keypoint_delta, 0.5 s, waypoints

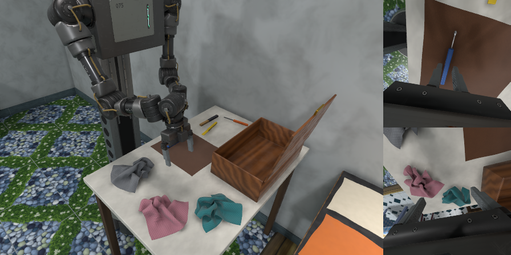R -21 628 716, 15 98 -15, 69 0 73, 110. L -47 772 1040, 0 100 -1, 73 -1 -68, 25. Base. Camera 822, 2 57 82, 100 -4 0

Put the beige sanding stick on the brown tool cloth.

R500500500 L572486588504501499498501506 B500500500
